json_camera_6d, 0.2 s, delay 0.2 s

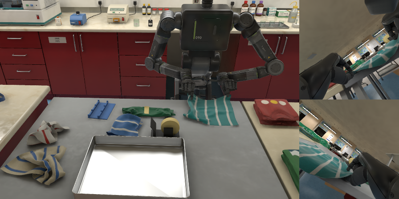R 227 -5 1383, -4 93 -37, -4 -37 -93, 2, tips 15 34 124, 16 59 125, 6 43 75, -10 40 66, -21 39 60. L 439 -21 1420, -4 85 -52, 3 52 85, 0, tips 17 -40 124, 17 -54 124, 7 -45 63, -10 -43 56, -22 -42 51. Base. Camera 1520, 0 -86 -51
{"right": {"position": [0.227, -0.005, 1.383], "rotation": [0.999, 0.024, -0.047, -0.035, -0.370, -0.928], "gripper": 0.002, "thumb": [0.015, 0.034, 0.124], "index": [0.016, 0.059, 0.125], "middle": [0.006, 0.043, 0.075], "ring": [-0.010, 0.040, 0.066], "little": [-0.021, 0.039, 0.060]}, "left": {"position": [0.439, -0.021, 1.420], "rotation": [-0.999, -0.017, 0.042, 0.027, 0.521, 0.853], "gripper": 0.000, "thumb": [0.017, -0.040, 0.124], "index": [0.017, -0.054, 0.124], "middle": [0.007, -0.045, 0.063], "ring": [-0.010, -0.043, 0.056], "little": [-0.022, -0.042, 0.051]}, "base": [0.000, 0.000, 0.000]}

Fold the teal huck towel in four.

{"right": {"position": [0.219, -0.012, 1.399], "rotation": [0.999, 0.023, -0.043, -0.028, -0.437, -0.899], "gripper": 0.003, "thumb": [0.015, 0.034, 0.124], "index": [0.016, 0.059, 0.125], "middle": [0.006, 0.043, 0.074], "ring": [-0.010, 0.040, 0.066], "little": [-0.021, 0.039, 0.059]}, "left": {"position": [0.439, -0.021, 1.420], "rotation": [-0.999, -0.017, 0.042, 0.027, 0.522, 0.853], "gripper": 0.000, "thumb": [0.017, -0.051, 0.120], "index": [0.018, -0.044, 0.121], "middle": [0.007, -0.045, 0.063], "ring": [-0.010, -0.042, 0.056], "little": [-0.021, -0.042, 0.051]}, "base": [0.000, 0.000, 0.000]}
